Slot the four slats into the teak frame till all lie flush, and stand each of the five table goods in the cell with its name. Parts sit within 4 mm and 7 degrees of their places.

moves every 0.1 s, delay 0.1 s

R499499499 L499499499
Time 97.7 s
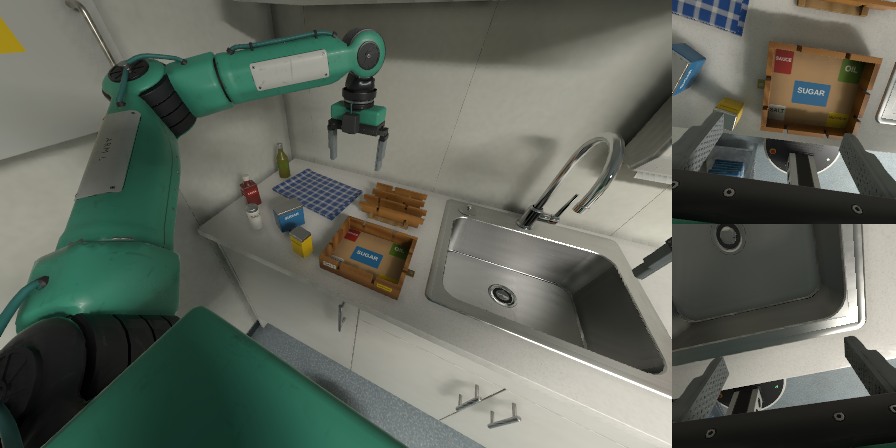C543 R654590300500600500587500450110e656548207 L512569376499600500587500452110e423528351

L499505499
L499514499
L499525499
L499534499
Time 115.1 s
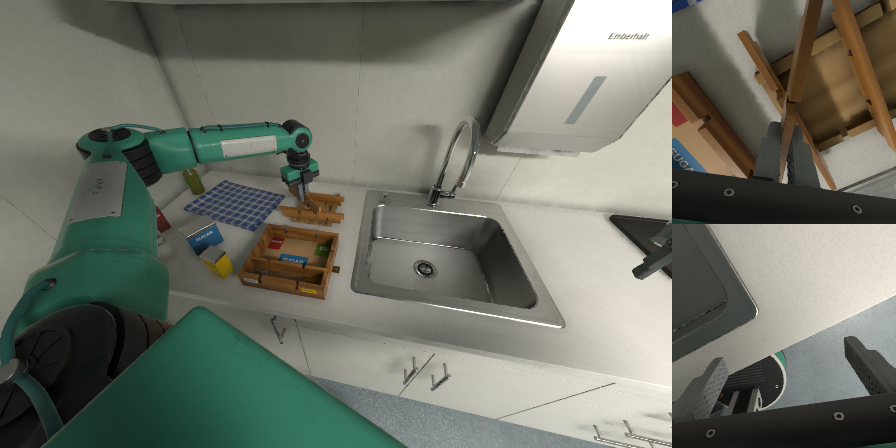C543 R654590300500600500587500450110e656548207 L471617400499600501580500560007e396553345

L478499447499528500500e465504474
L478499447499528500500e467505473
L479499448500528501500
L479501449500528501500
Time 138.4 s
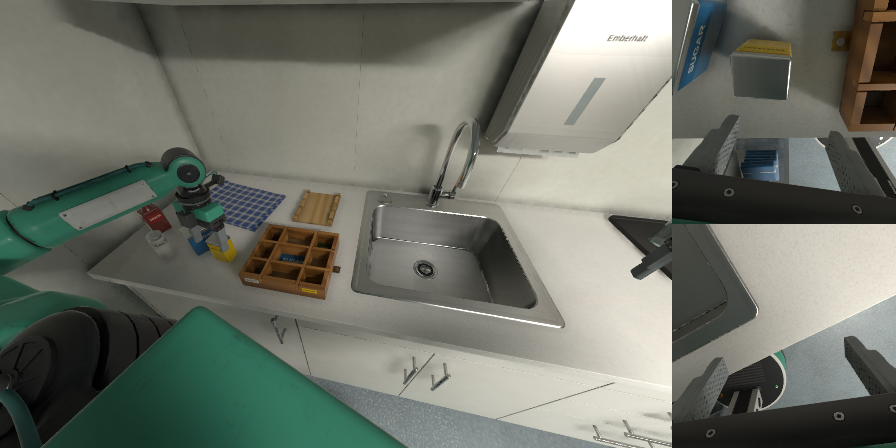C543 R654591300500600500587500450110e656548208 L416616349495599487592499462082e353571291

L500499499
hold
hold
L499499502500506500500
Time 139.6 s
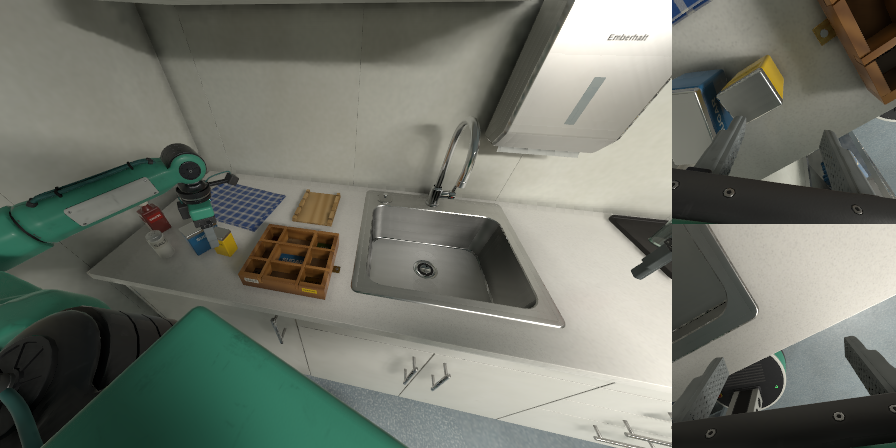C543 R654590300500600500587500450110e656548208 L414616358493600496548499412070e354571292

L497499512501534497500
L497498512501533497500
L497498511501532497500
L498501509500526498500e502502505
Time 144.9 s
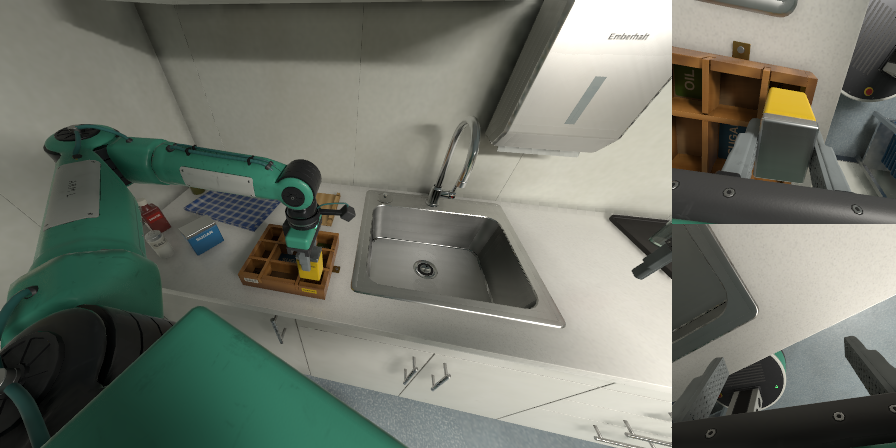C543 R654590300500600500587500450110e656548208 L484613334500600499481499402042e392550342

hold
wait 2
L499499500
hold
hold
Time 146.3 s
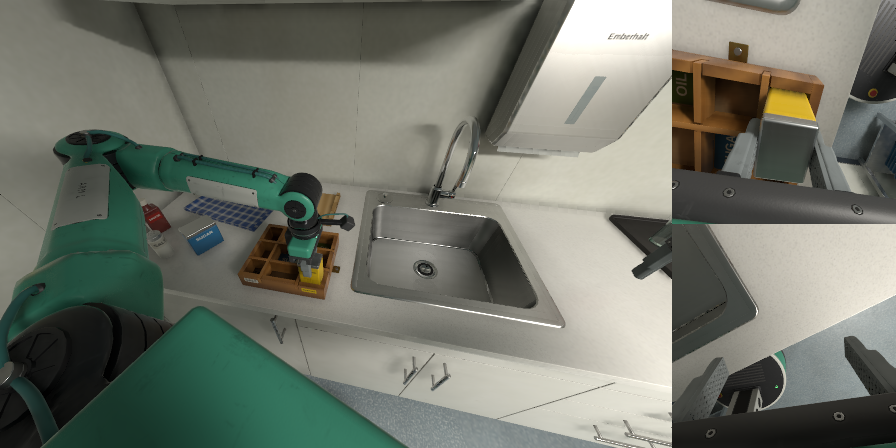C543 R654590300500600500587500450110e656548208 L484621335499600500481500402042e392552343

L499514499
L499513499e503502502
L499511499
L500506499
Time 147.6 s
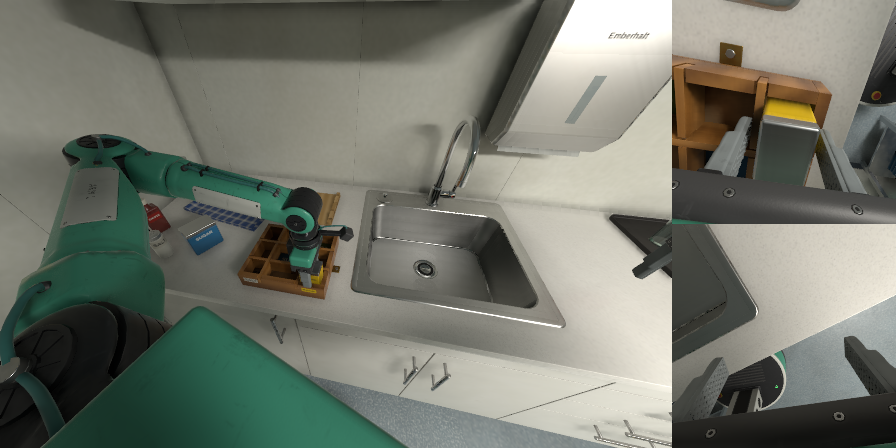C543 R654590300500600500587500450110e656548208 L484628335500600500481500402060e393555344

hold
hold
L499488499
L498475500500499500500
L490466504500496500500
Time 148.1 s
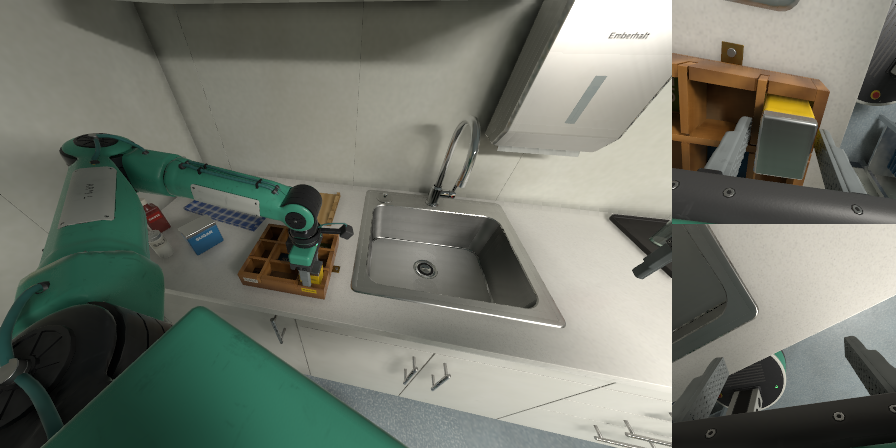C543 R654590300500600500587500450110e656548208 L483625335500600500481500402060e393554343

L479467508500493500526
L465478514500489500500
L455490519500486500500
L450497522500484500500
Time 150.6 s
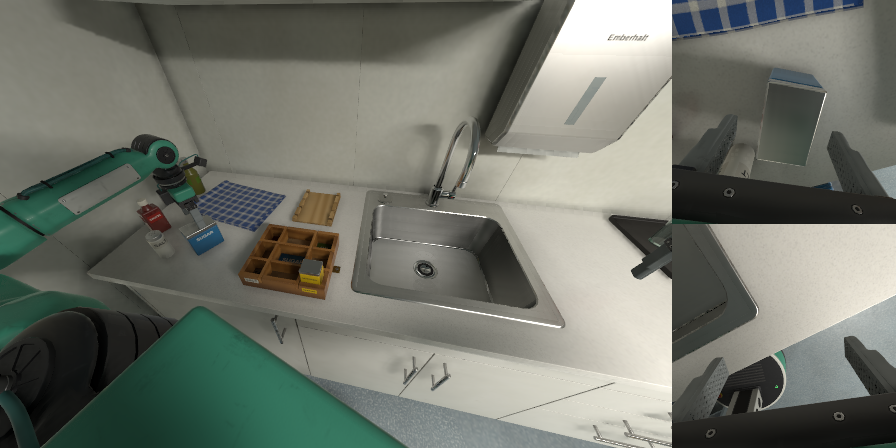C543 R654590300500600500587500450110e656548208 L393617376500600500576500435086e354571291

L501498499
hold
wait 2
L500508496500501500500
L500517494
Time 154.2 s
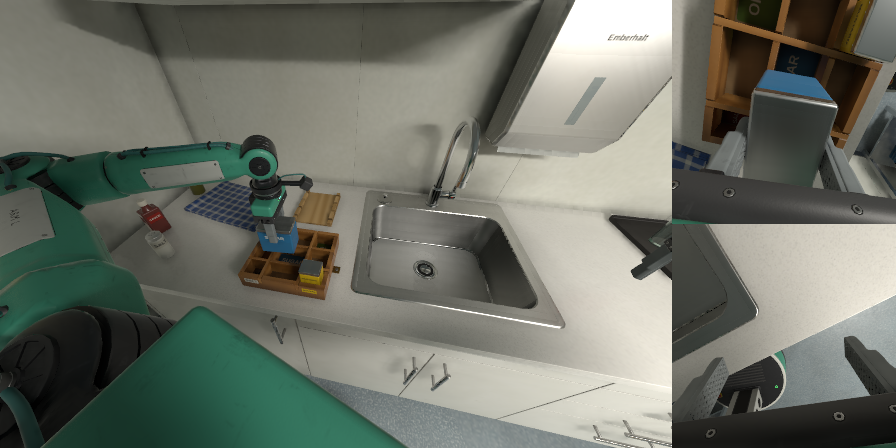C543 R654591300500600500587500450110e656548208 L463610355499600501486501401058e373556326

L509507496
L501502498500501500500
hold
hold
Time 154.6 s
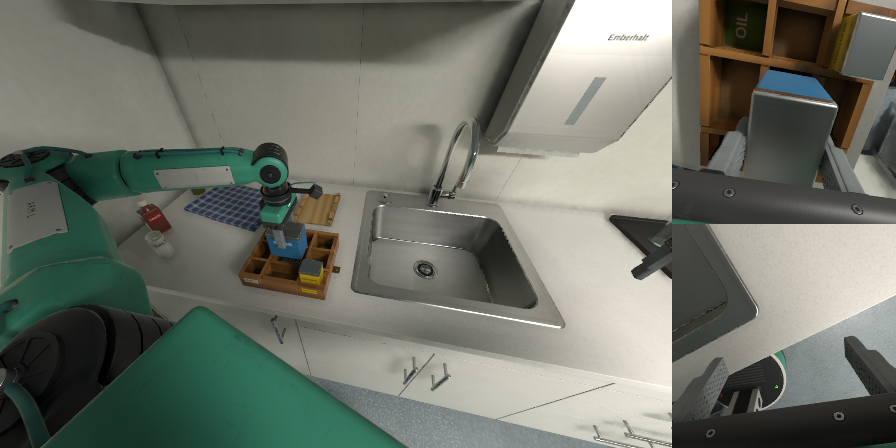C543 R654591300500600500587500450110e656548208 L466613354499600501480500402058e377555330

hold
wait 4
L499500498
L499503497
L499505497
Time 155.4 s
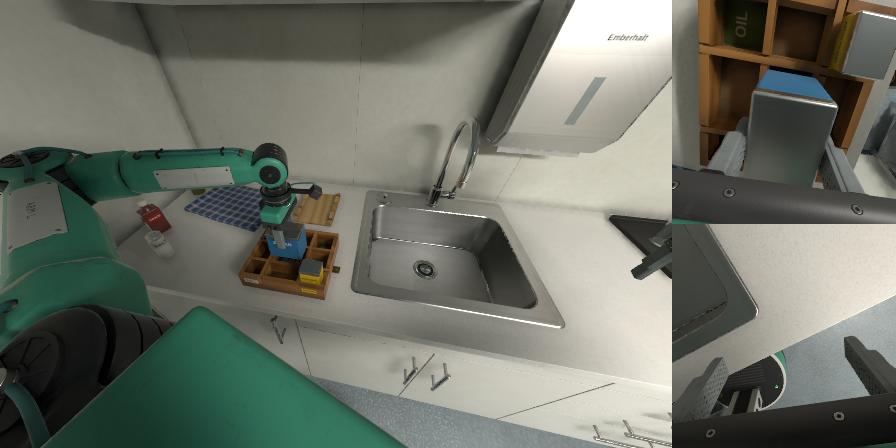C543 R654591300500600500587500450110e656548208 L466614354499600501481501402058e377555330

L499505498
L500507498
L500509498
L500511499
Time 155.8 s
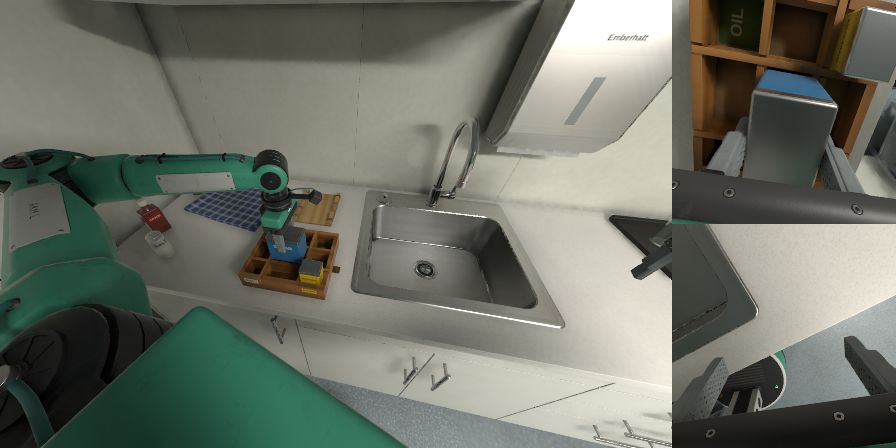C543 R654591300500600500587500450110e656548208 L466618354499600501481500402058e376556330

L500513499
L500515499
L500514499
L499512498
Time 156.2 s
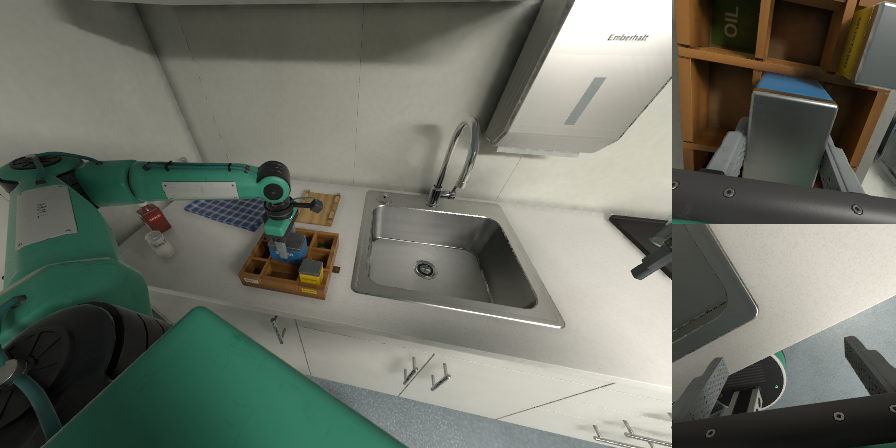C543 R654591300500600500587500450110e656548208 L466624354499600501481500402058e377558330

L499510499500499499500
L499505499
L500501499500500500500
hold
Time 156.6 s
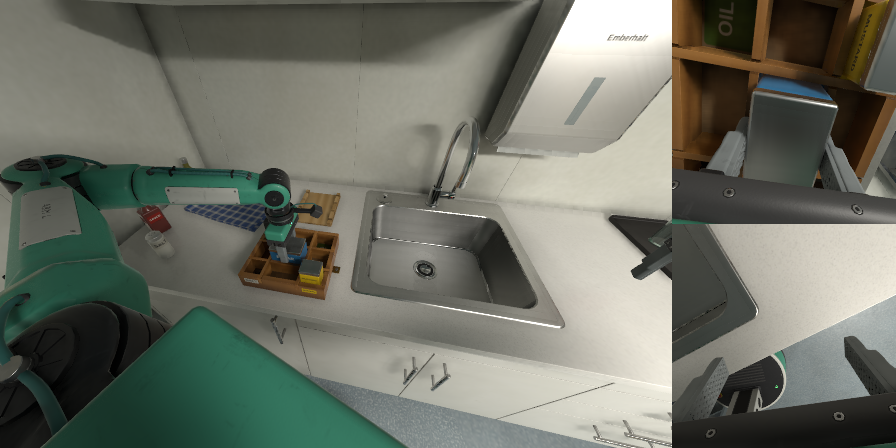C543 R654591300500600500587500450110e656548208 L466628354500600500481500402058e377559331

hold
L500501499500500500518
hold
L499500499501500500500
L499498499
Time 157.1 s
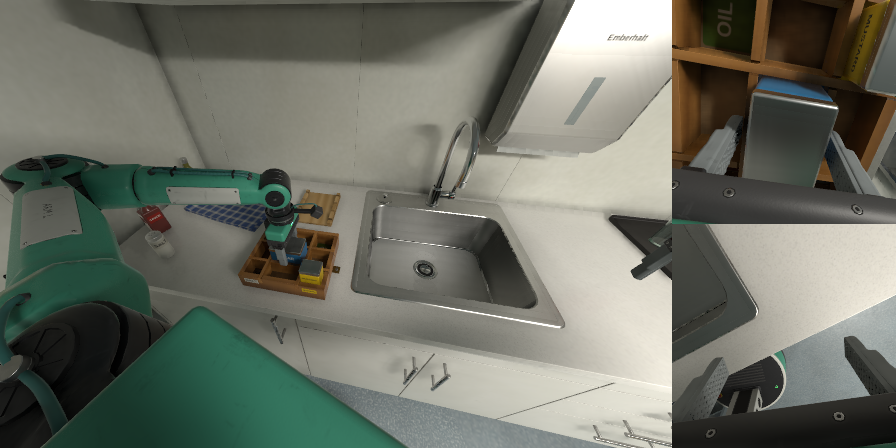C543 R654591300500600500587500450110e656548208 L466628354500600500481500402076e377559331

hold
hold
hold
hold
L500487499e500494500
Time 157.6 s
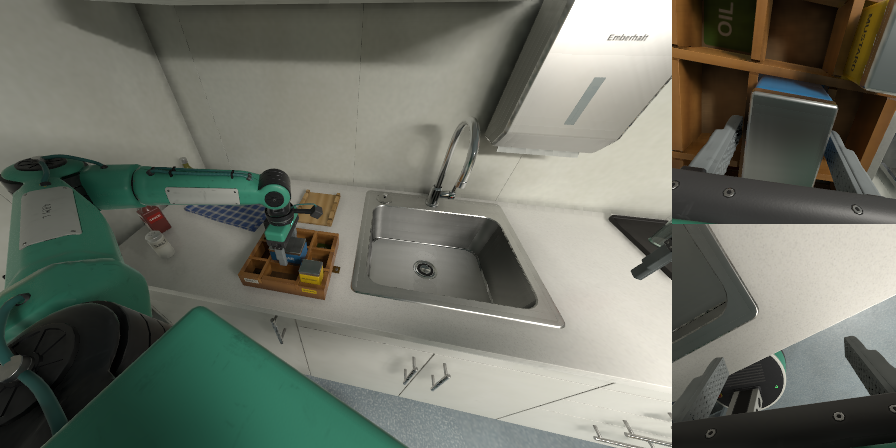C543 R654591300500600500587500450110e656548208 L466628354500600500481500402076e377559331

L498474499e499491498
L492464500
L482461500500500501494
L466471502500500502500
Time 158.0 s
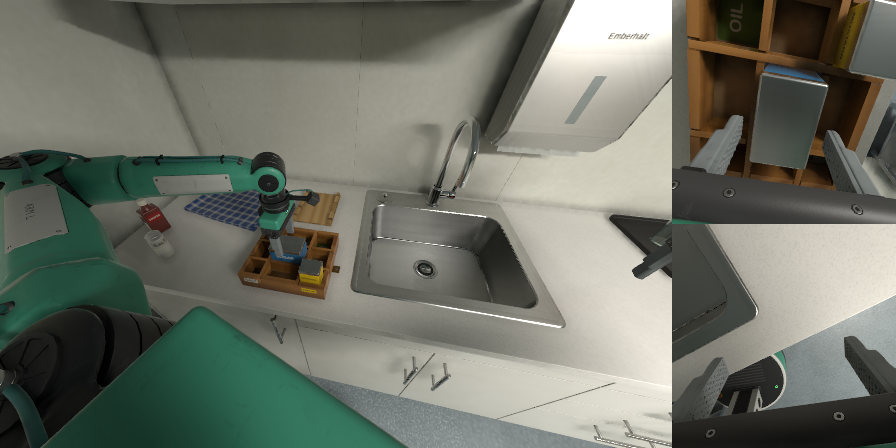C543 R654590300500600500587500450110e656548208 L464616354500600501481501402076e375556329

L453486503500500502500
L446496504500500502500
L445498505501500503500
L446499504501500503500
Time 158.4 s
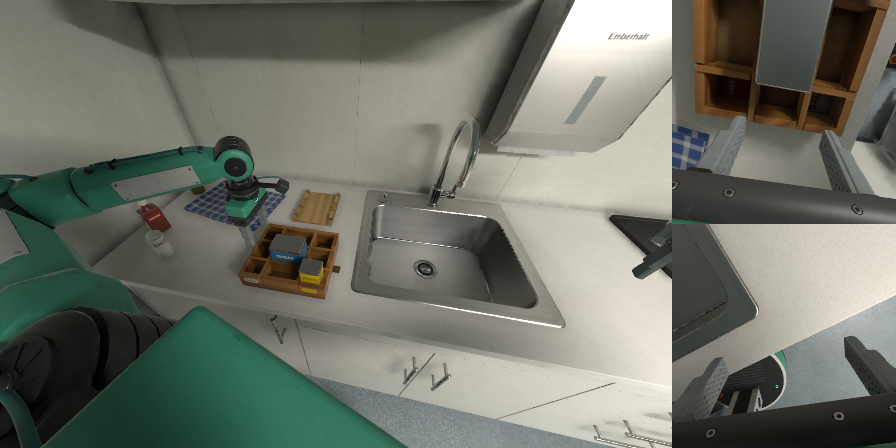C543 R654590300500600500587500450110e656548208 L444610356497600501481500402070e364561315

L446499504501500503500
L446499504500500503500e485517465
L445498504500500503500
L446498505501500503500
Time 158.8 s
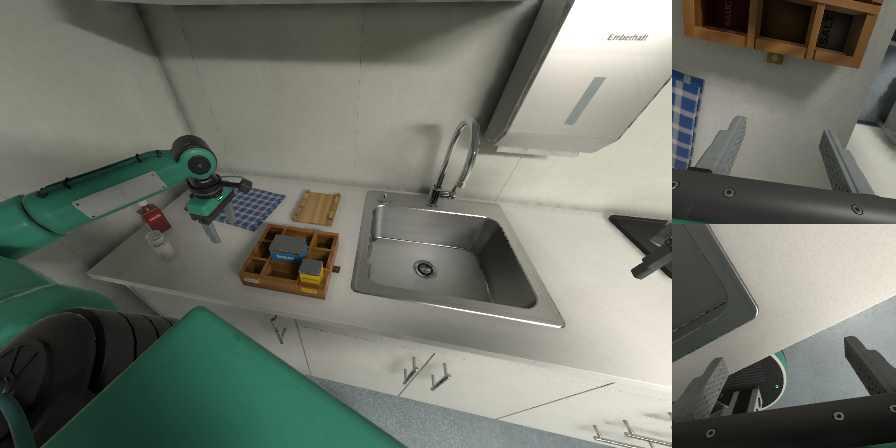C543 R654591300500600500587500450110e656548208 L421611358494600501481500402070e356569298

L446499504501500503500
L446498504501500503500
L446498504501500503500
L446499504501500503500e495495479
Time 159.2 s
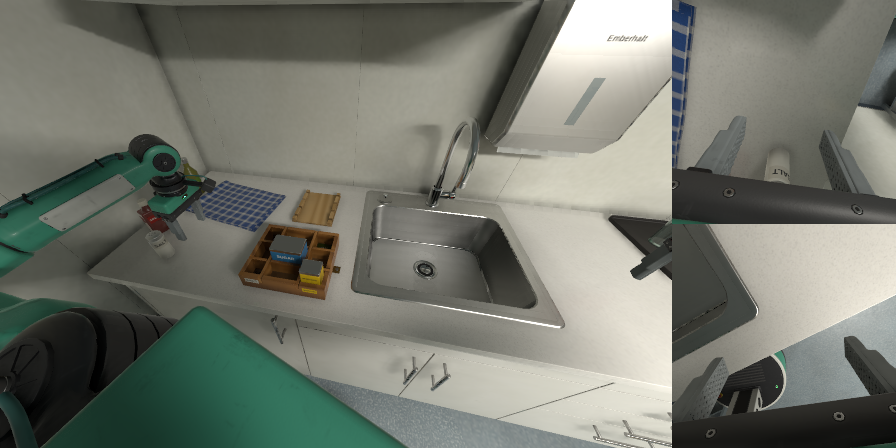C543 R654591300500600500587500450110e656548208 L398611360491600502481500402070e352574285

L447499504500500503500e495487482
L448500504500500503500e496490484
L451503504501500503500e498498487
L463509503501500503500
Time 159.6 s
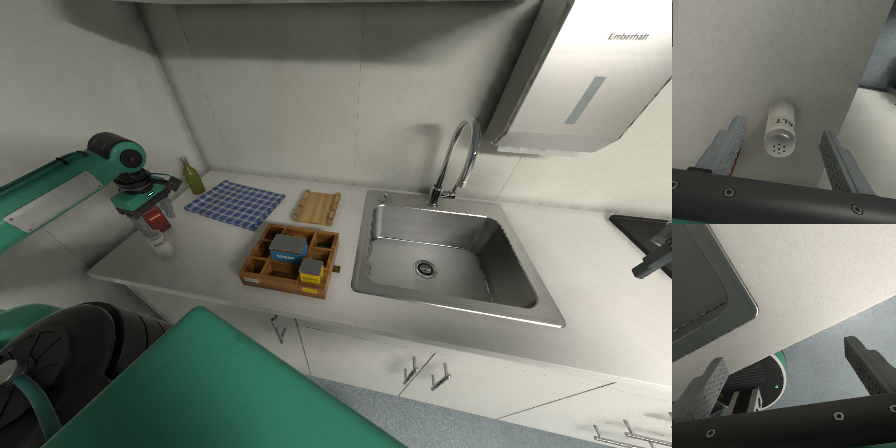C543 R654590300500600500587500450110e656548208 L375610362488599502481499402070e350571276

L477513501
L490509500
hold
hold
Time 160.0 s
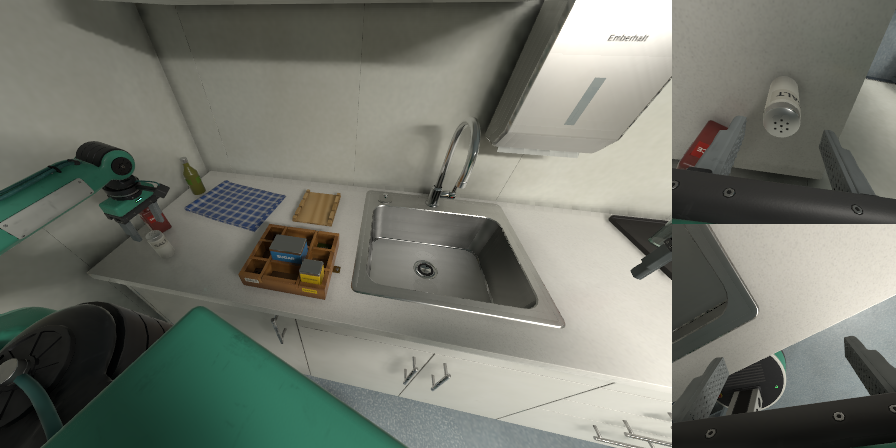C543 R654591300500600500587500450110e656548208 L367615363486599502481500402070e349571272

hold
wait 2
L501499498
hold
hold
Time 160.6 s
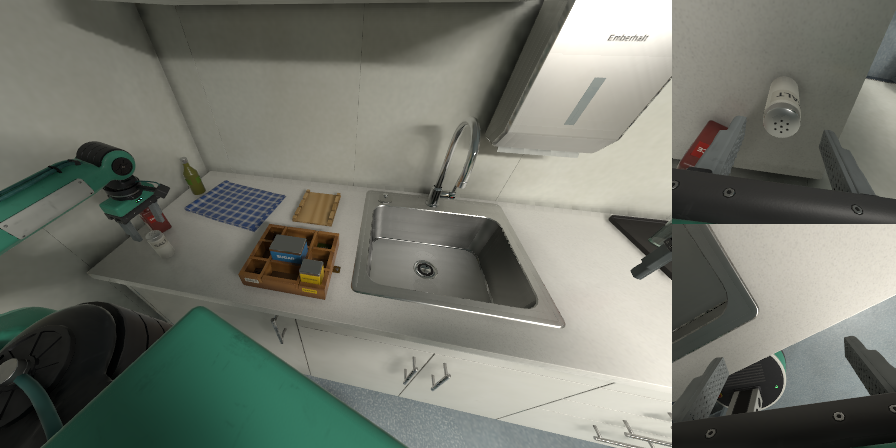C543 R654591300500600500587500450110e656548208 L367615363485599503481500402070e349571272

hold
L498508502
L495517504
L495524503
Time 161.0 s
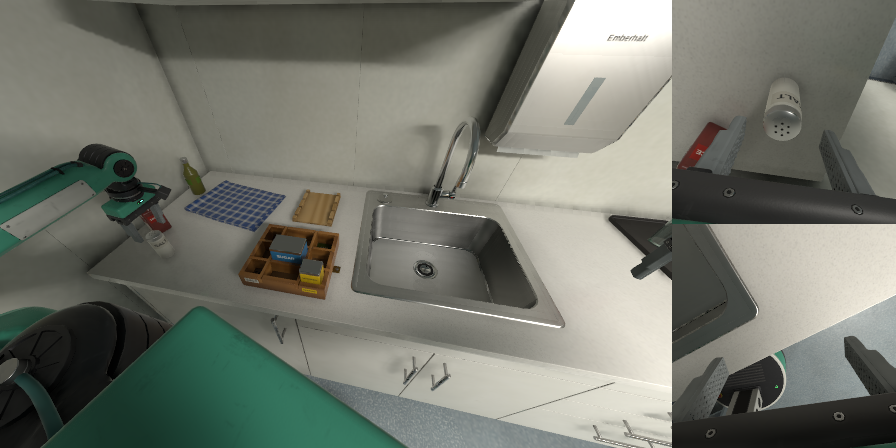C543 R654591300500600500587500450110e656548208 L366618364485599502481500402070e349571273

L496525501501500500500e500503499
L496520500
L497513499501500500460
L499507499500500500460
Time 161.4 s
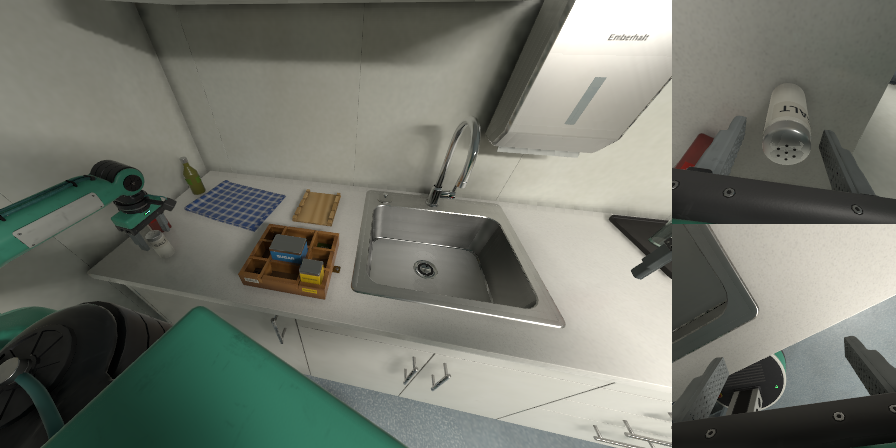C543 R654590300500600500587500450110e656548208 L364627364485599503481500402068e349571272

L500503499500500500460
L501500499500500500460
hold
hold
L502491498500499500500
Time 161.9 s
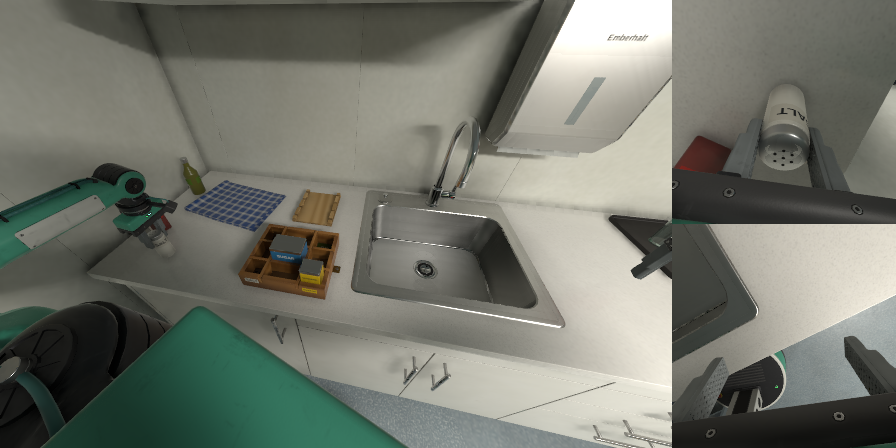C543 R654590300500600500587500450110e656548208 L364628365485599503481500402041e349571273

L506482497500498500500
L520478493500492500500
L536480489500485500500e501501508
L547483486500481500500e502502513
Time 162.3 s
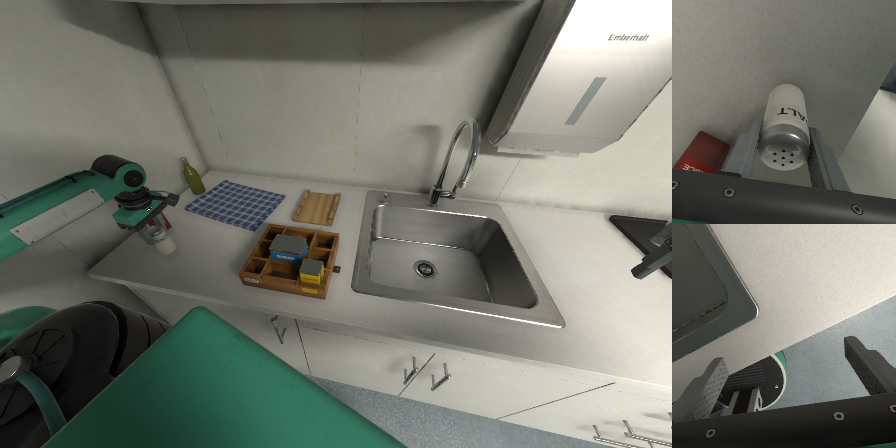C543 R654590300500600500587500450110e656548208 L370622363485599502489500401041e350570273

L551487485500479500500e502499516
L551489484500478500500e503498519
L552489484500478499500e504498522
L552488484500478499500e505497525
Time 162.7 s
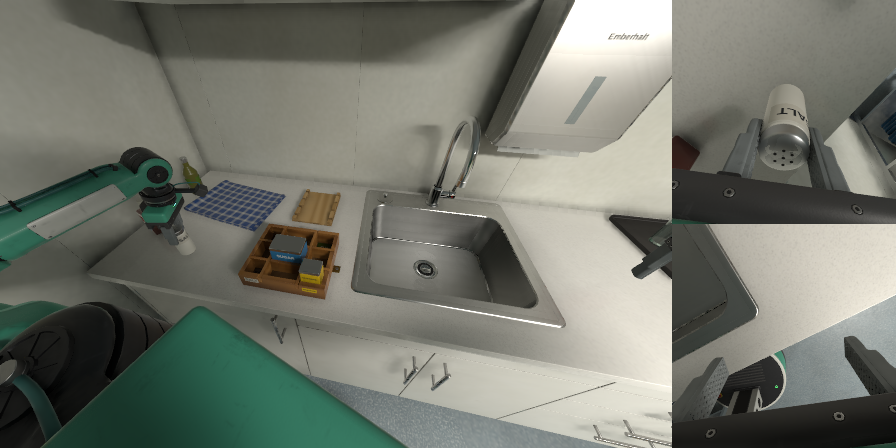C543 R654590300500600500587500450110e656548208 L391617357484599498520501402041e350571279

L552489484500477500500
L553489485500477500500
L553489485499478499500
L553489484499478499500
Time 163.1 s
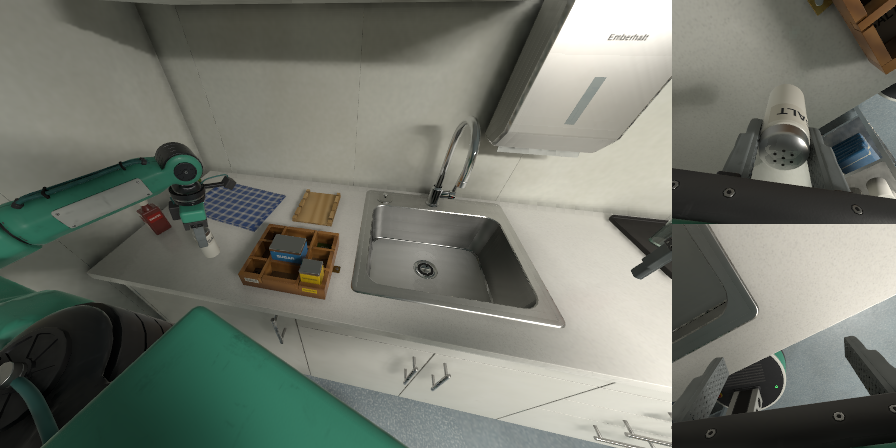C543 R654590300500600500587500450110e656548208 L413612351485599493551501414041e353568290

L553489484500478499500
L552491484500478499500
L549495485500479499500
L537502489499484500500
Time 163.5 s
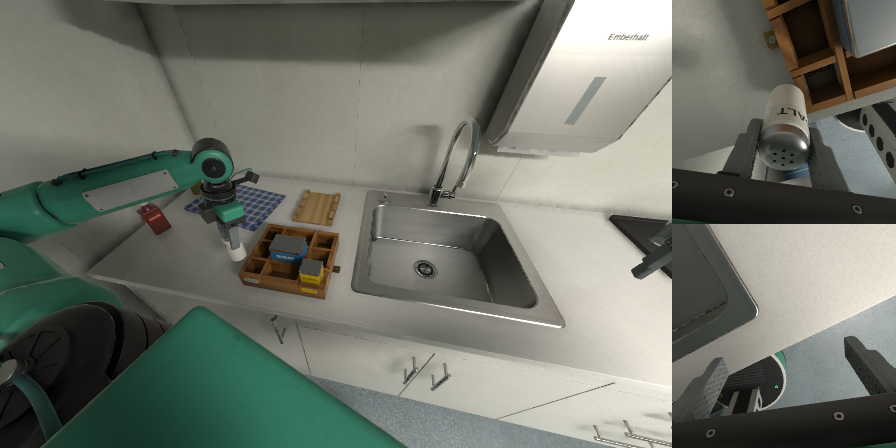C543 R654590300500600500587500450110e656548208 L435609345489599489575501434041e359564305

L524508493499490500500
L512507496500495499500
hold
L500499498
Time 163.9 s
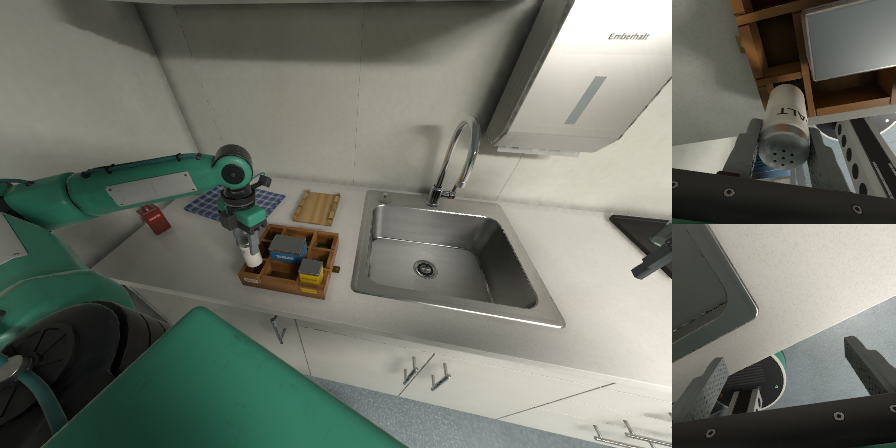C543 R654590300500600500587500450110e656548208 L444611342490599487583501445041e363562314

hold
hold
L499500497
L498501495500501499500
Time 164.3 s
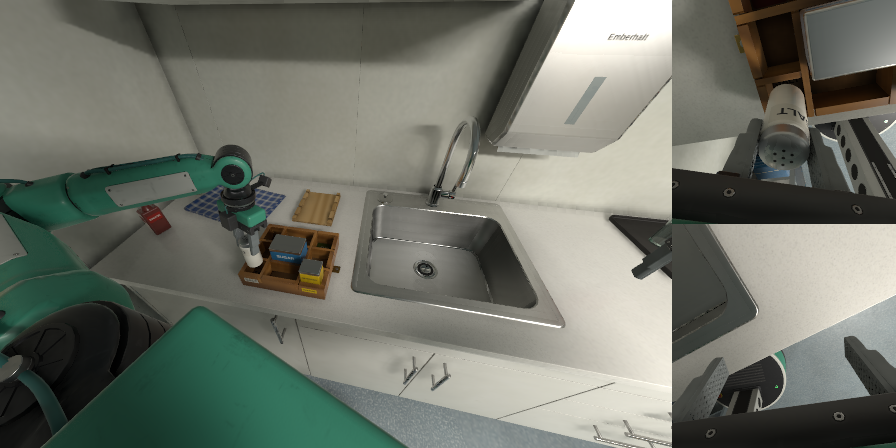C543 R654590300500600500587500450110e656548208 L444611342490599487583501445041e363562314

L499502496
L499503498
L500504499
L500506499
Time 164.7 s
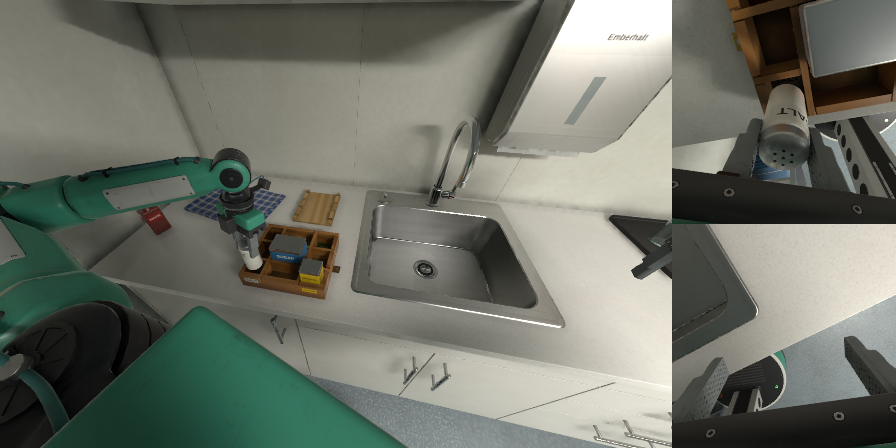C543 R654590300500600500587500450110e656548208 L444613341491599487583500444041e363562313

L500508499
L499510499
L500512499
L500514499
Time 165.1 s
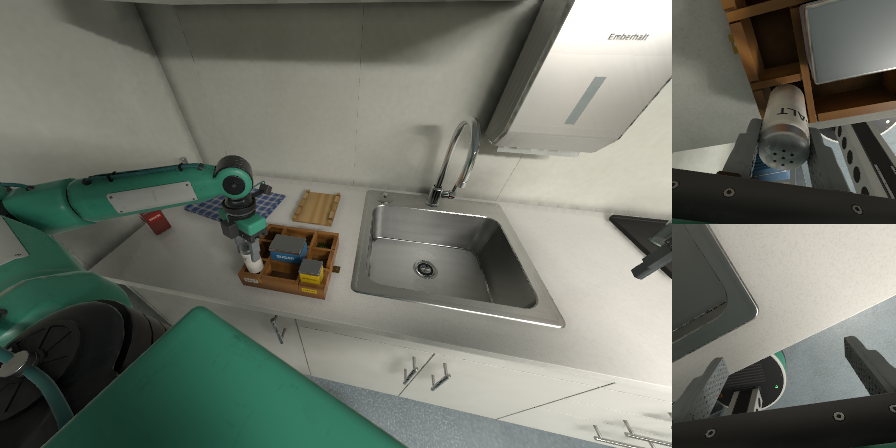C543 R654590300500600500587500450110e656548208 L444617341491599487583500444041e363562312

L500515499
L500514499
L500513498
L500511498
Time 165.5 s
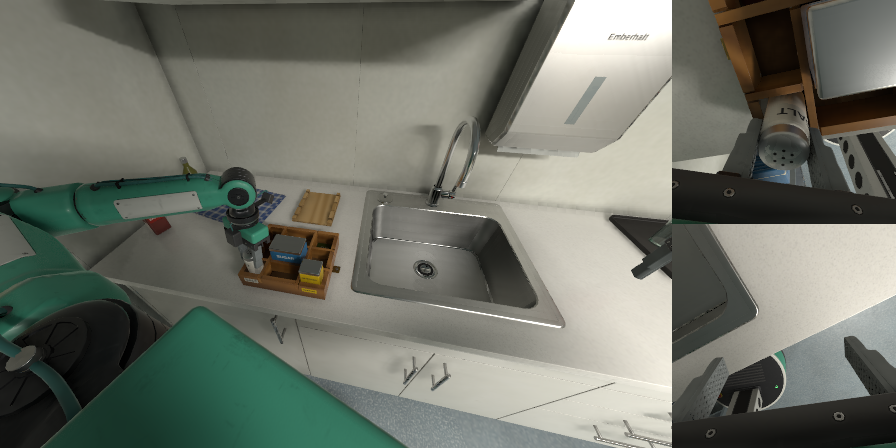C543 R654590300500600500587500450110e656548208 L444624341491599487583500444041e363563313

L499506499
hold
hold
hold
L499499500
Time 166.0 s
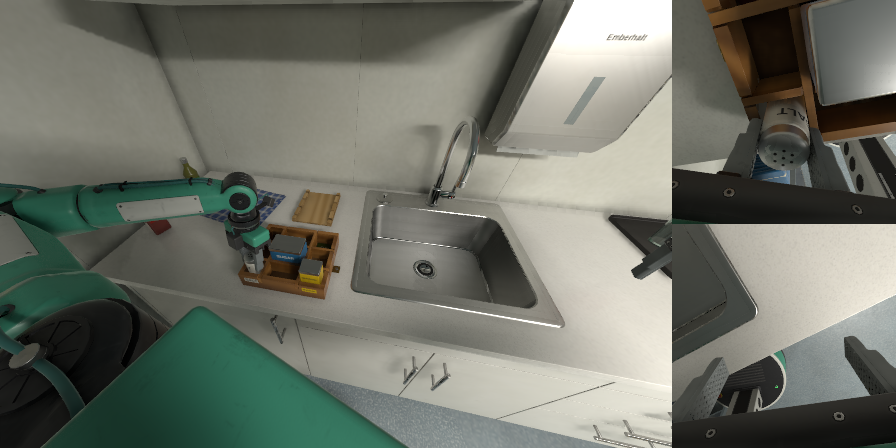C543 R654590300500600500587500450110e656548208 L444626341491599487583501444041e363563313

hold
hold
hold
L500500499500500500519
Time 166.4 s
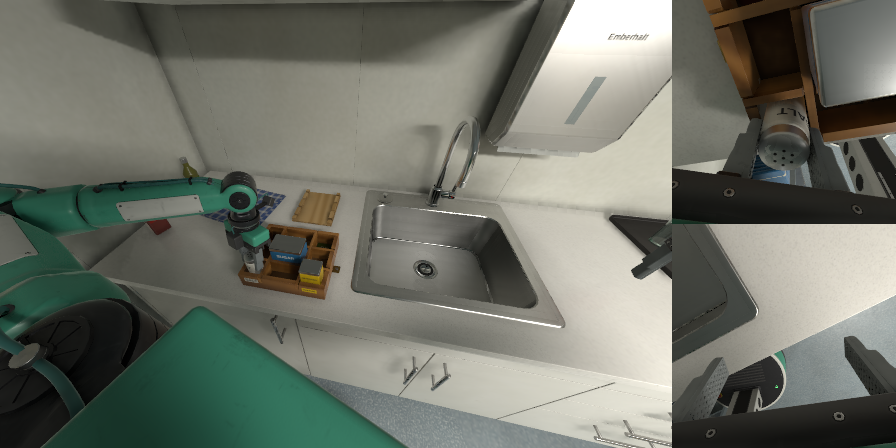C543 R654590300500600500587500450110e656548208 L444626341491599487583500444041e363563313

hold
L500500498
L500500498
hold
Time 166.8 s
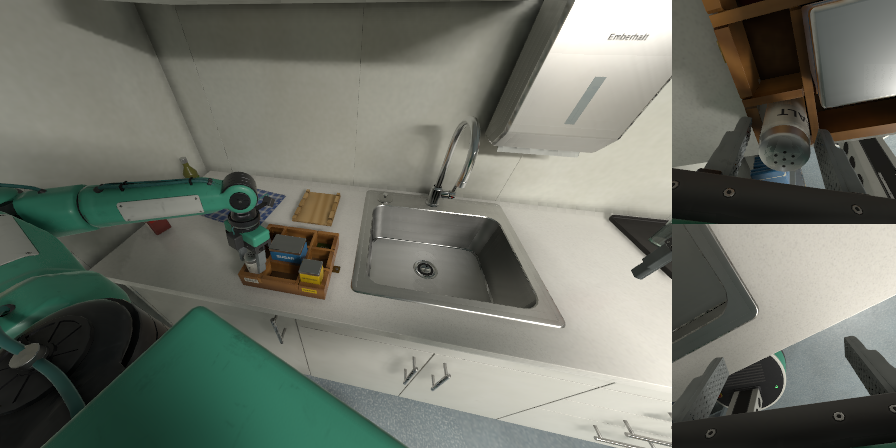C543 R654590300500600500587500450110e656548208 L444626341491599487583500444060e363563313

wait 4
L499499499
hold
hold
L500486499
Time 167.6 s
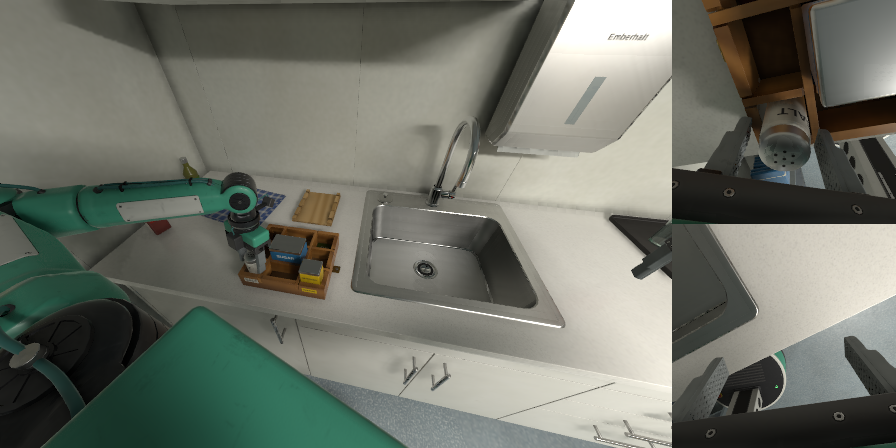C543 R654590300500600500587500450110e656548208 L443626341491599487583500444060e363563313

L498472500501499500500
L491462504502496500500
L482460508502491499522
L468470516504484498500
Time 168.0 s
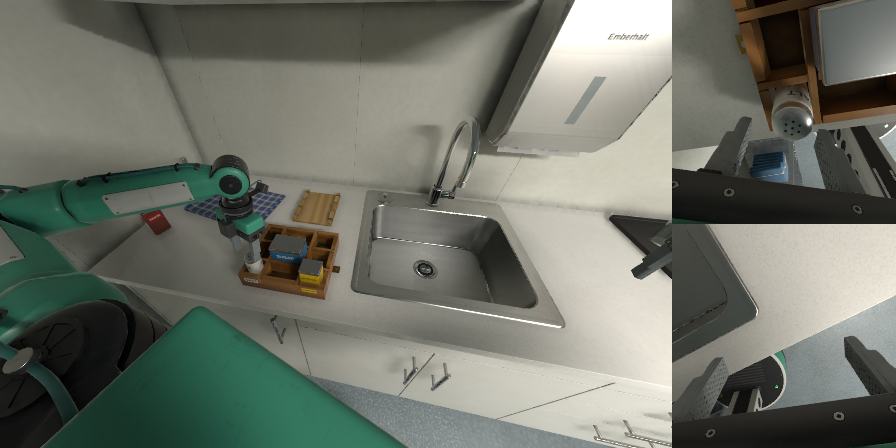C543 R654590300500600500587500450110e656548208 L441614343492599488585501448060e361562311

L456483522506479497500
L450492525507476498500e484508462
L450494526507475499500e489509470
L450495527507476499500e491507473
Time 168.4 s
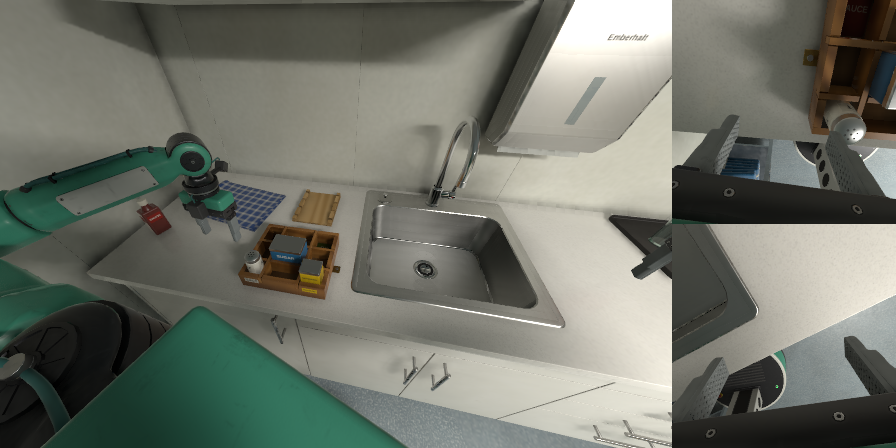C543 R654590300500600500587500450110e656548208 L423608352498600495597500477082e355565296

L449495527507476500500e493505477
L449494526508476501500e496504483
L449494526508475501500e497503487
L449494526508475501500e498501491
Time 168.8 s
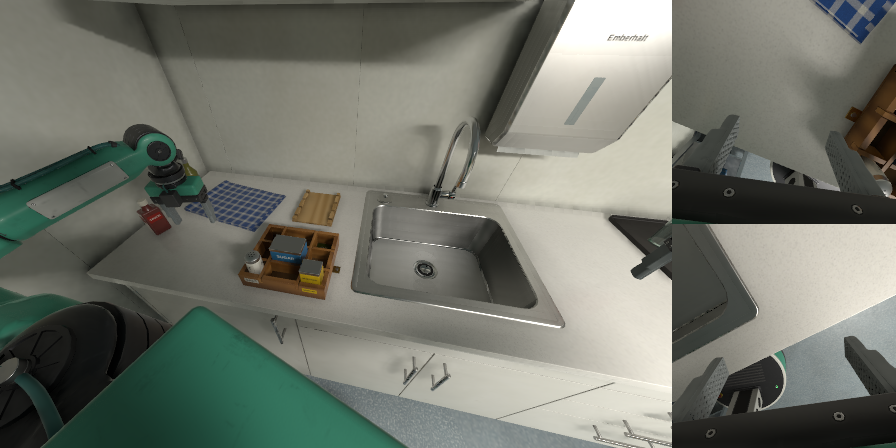C543 R654591300500600500587500450110e656548208 L401606364499600505599500513082e352568286

L449494526507476502500e499500496
L449494526507476503500
L448494526507476504500
L448494525507476505500e502498508
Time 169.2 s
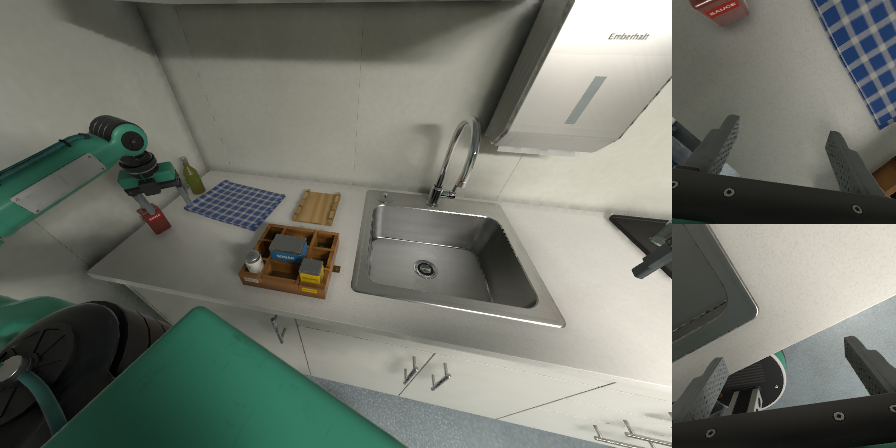C543 R654590300500600500587500450110e656548208 L379603375493599513588500547082e351567282

L448494525507475505500e503500512
L449496525506476505500e504499516
L451499523505477506500
L464506518504483505500
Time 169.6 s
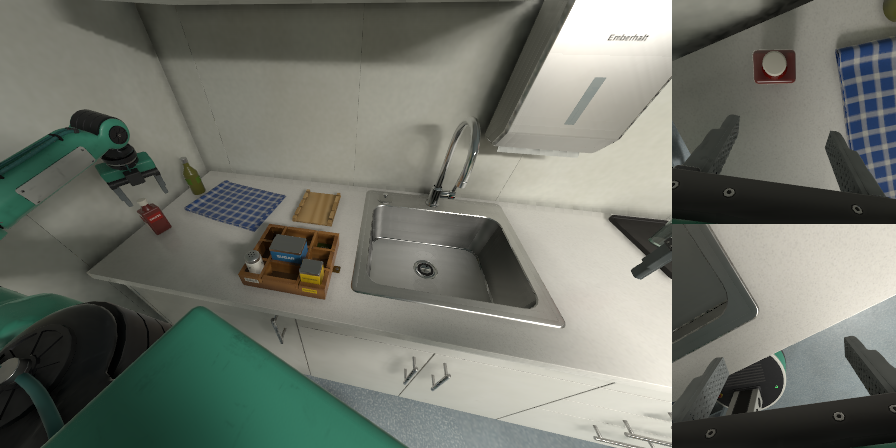C543 R654590300500600500587500450110e656548208 L357602386481597516566500575082e352567286

L477511511503489504500
L490508505
hold
L501498499
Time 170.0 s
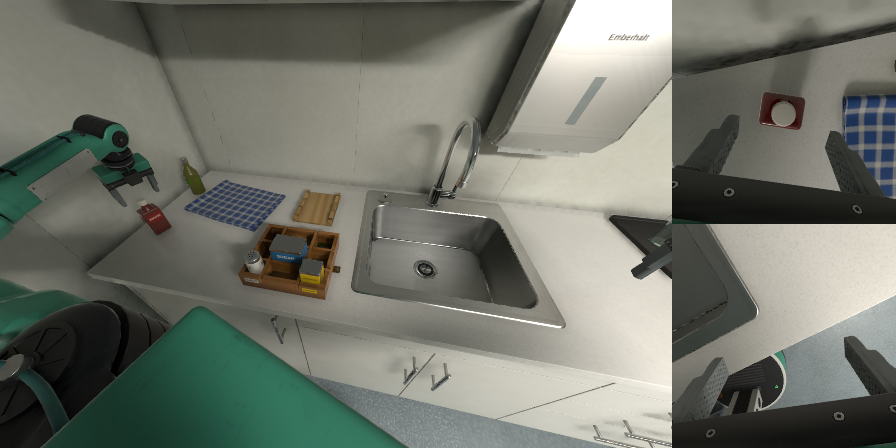C543 R654590300500600500587500450110e656548208 L348606390475595516555500584082e353566289

hold
hold
L500499499500499500500
L500504497500500500500
L500512495500502499500
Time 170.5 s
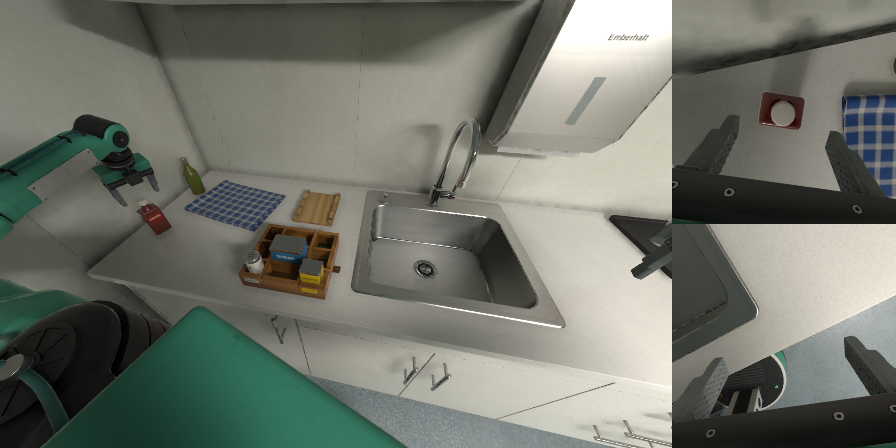C543 R654590300500600500587500450110e656548208 L348606390475595516554500584082e353566289

L497523497500503499500
L493533501
L491537505
L492533506e502501506
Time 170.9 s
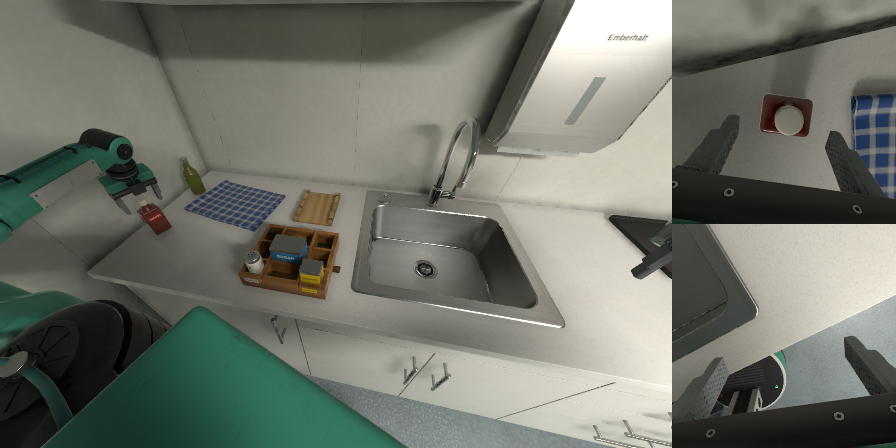C543 R654590300500600500587500450110e656548208 L347615390476596516556500583082e352566288

L494526504e502502505
L495517502e502502505
L497509500501500500460
L499503499501500500460
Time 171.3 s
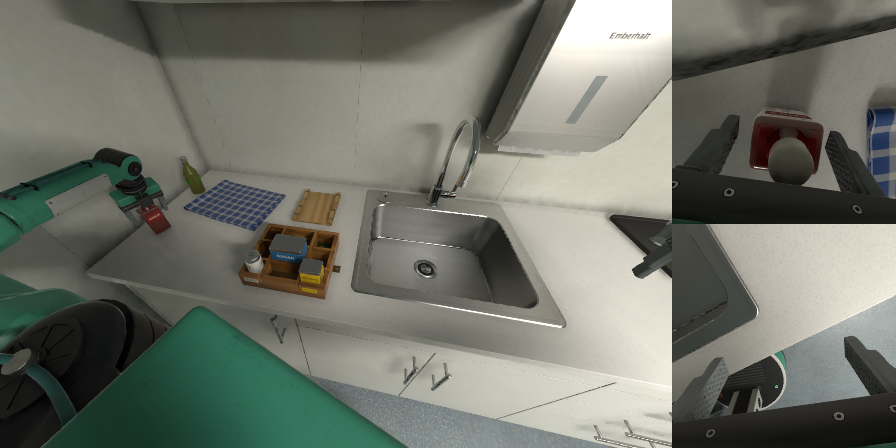C543 R654590300500600500587500450110e656548208 L344627392476596516556500583082e353566290

L501500499500500500460
L501499499500500500460
L501499499500500500490
L500499499500500500490
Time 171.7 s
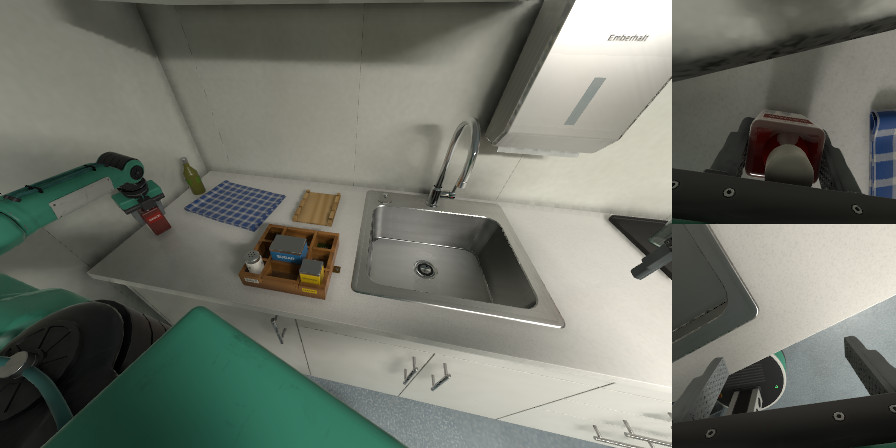C543 R654591300500600500587500450110e656548208 L343629392475596516556500583054e353566290

L500499499500500500490
hold
hold
L502489498
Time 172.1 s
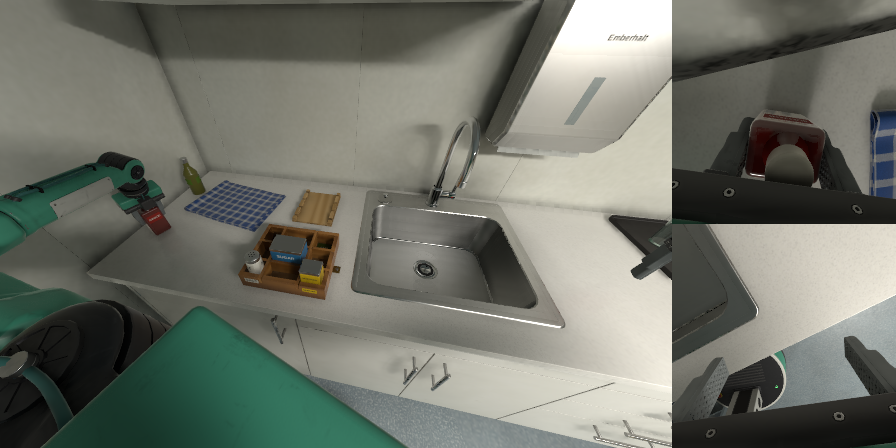C543 R654591300500600500587500450110e656548208 L343629392475596516556501583054e353566291

L507481497501499500500
L522478495501498500500
L539479492501496500500
L549484490500495500500
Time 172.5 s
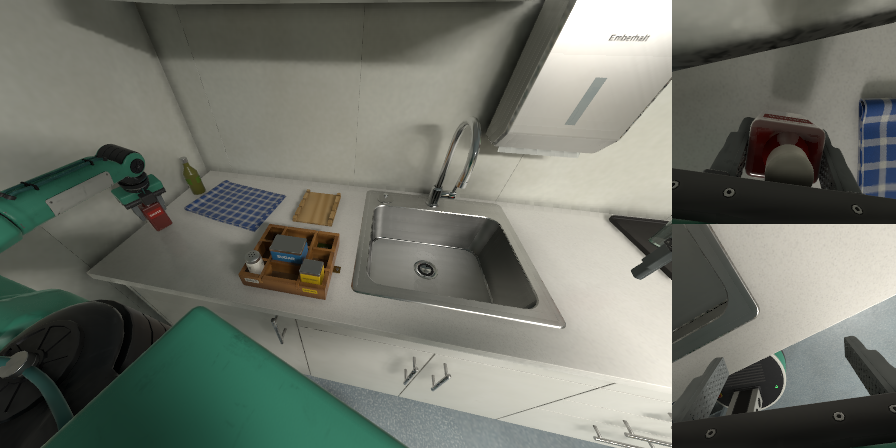C543 R654590300500600500587500450110e657548208 L350623391475595516555500584054e353566289

L553488490500494500500
L554491490500494499500e504500512
L554491490500494499500e505500515
L554491490500494499500e506499517
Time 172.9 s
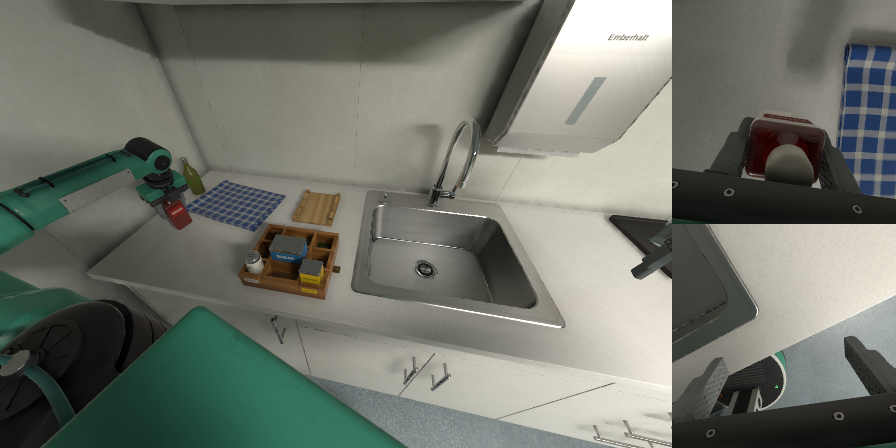C543 R654590300500600500587500450110e656548208 L372618387474595514547500588054e353565291

L555490489500494500500e508498521
L555490489500494500500
L555490490499494500500
L554491490499494499500
